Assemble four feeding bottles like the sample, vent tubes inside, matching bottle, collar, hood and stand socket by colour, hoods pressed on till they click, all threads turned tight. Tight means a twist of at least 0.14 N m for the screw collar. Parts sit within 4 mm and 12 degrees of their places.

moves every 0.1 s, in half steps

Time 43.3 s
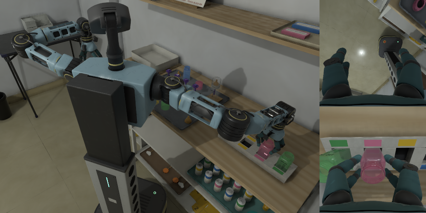C539 R627702426500600500438500578046t519469631i519532631m481531631r481469631e561631391 L398651548500600500593500464111t519566631i519434631m481434631r481566631e339605502

hold
R498500499
hold
Rt500511498i500480495m500480495r500518496
Rt500504500i500493499m500493499r500506499
Rt500499500i500501500m500501500r500499500
Rt500497500i500503500m500503500r500497500
Rt500495500i500505500m500505500r500495500
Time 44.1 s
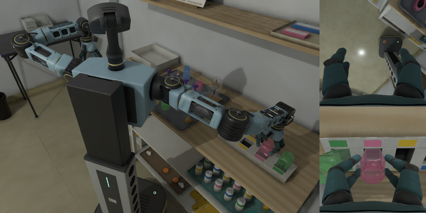C539 R627702426500600500438500578051t519467631i519534631m481533631r481466631e561631391 L398651548500600500593500464111t519566631i519434631m481434631r481566631e339605502

Rt500492500i500508500m500508500r500492500
Ri500506500
Rt500496500m500504500r500496500
R498494499t500499500i500501500
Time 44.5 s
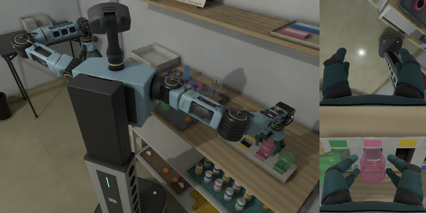C539 R627702426500600500438500578064t519460631i519540631m481540631r481460631e561631391 L398651548500600500593500464111t519566631i519434631m481434631r481566631e339605502

R498476499
R498452499
R496418501
R490392505e492494491
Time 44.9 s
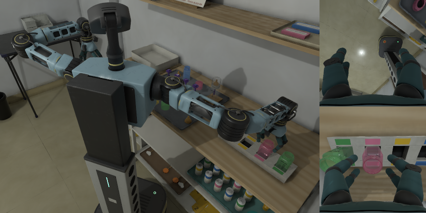C539 R627693426500600500438500578064t519460631i519540631m481540631r481460631e560630390 L398651548500600500593500464111t519566631i519434631m481434631r481566631e339605502

R469386524
R447396542
R421428563499498502500
R406458577
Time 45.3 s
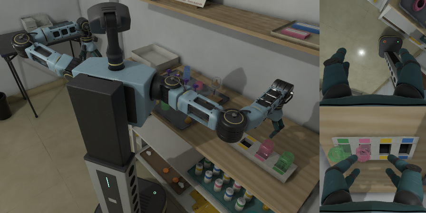C539 R618677434501600500437500578064t519460631i519540631m481540631r481460631e558629387 L398651548500600500593500464111t519566631i519434631m481434631r481566631e339605502

R394486586
R391500589e494506494
R389508588501498503500e500508500
R389510588e511508512
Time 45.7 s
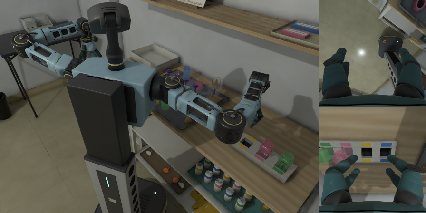C539 R600677449501600499437501577064t519460631i519540631m481540631r481460631e557630386 L398651548500600500593500464111t519566631i519434631m481434631r481566631e339605502

R389510588501498503500e518500516
R389510588501498503500e525496525
R389510588e534500538
R389510590501498503500
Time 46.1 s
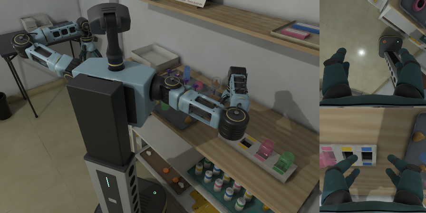C539 R582678464501600499436501577064t519460631i519540631m481540631r481460631e560629390 L398651548500600500593500464111t519566631i519434631m481434631r481566631e339606502

R389510590
R389510588501498503500
R389508588
R389508588
